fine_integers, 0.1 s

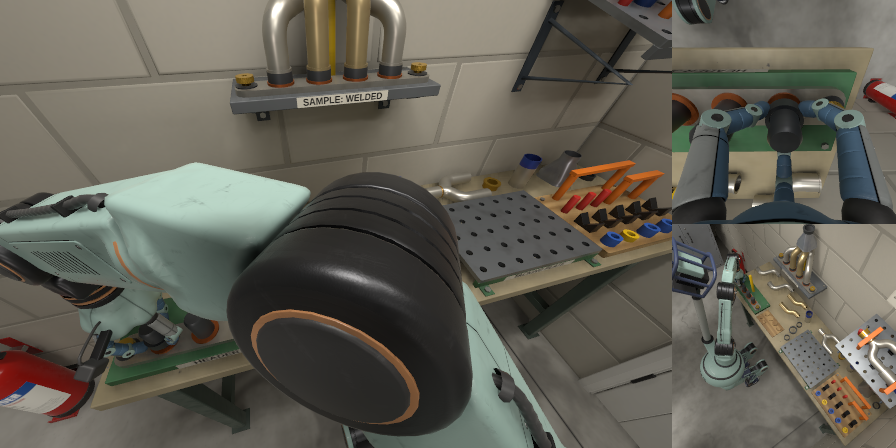R 347 452 817, 0 1 -100, 50 87 1, 37, tips 0 -26 146, 23 14 146, -22 13 146. Base. Head -14 45. Camera 103 190 1259, 69 -18 -70, -25 -97 0
34662,45181,81694,-8042,-30308,-138,3668,0,-2625,14629,2330,1364,14648,-2222,1305,14629,0,0,0,-2506,7792

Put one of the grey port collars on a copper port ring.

34759,45148,80922,-8054,-30316,-159,2205,0,-977,14009,242,236,13648,-255,160,13614,7,5,-1,-2505,7787
